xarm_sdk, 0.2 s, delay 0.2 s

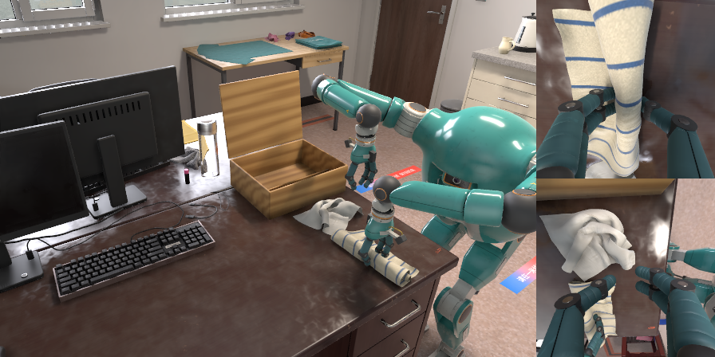R 381 -178 125, 0 0 -100, -100 -1 0, 26, tips 0 -22 146, 12 21 147, -12 21 146. L 507 25 21, 0 -1 -100, 100 1 0, 23, tips 0 22 145, 12 -19 147, -12 -17 146. Base. Camera 1255 599 810, -48 -72 -51, -83 55 1
right.set_servo_cartesian([381.5, -177.9, 125.4, -180.0, 0.0, -89.6])
right.set_gripper_position(177)
right.move_thumb(0.0, -22.1, 145.6)
right.move_index(11.5, 21.3, 146.8)
right.move_middle(-11.5, 21.3, 146.4)
left.set_servo_cartesian([506.7, 25.4, 20.7, 179.7, 0.7, 90.5])
left.set_gripper_position(155)
left.move_thumb(0.0, 22.4, 145.3)
left.move_index(11.5, -18.8, 146.7)
left.move_middle(-11.5, -16.5, 146.5)
base.move(0.0, 0.0, 0.0)

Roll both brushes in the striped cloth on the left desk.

right.set_gripper_position(176)
right.move_thumb(0.0, -22.5, 145.7)
right.move_index(11.5, 21.1, 146.9)
right.move_middle(-11.5, 21.4, 146.5)
left.set_servo_cartesian([506.8, 25.5, 20.4, 179.7, 0.7, 90.5])
left.set_gripper_position(368)
left.move_thumb(0.0, 36.4, 145.1)
left.move_index(11.5, -35.6, 146.6)
left.move_middle(-11.5, -35.7, 146.2)
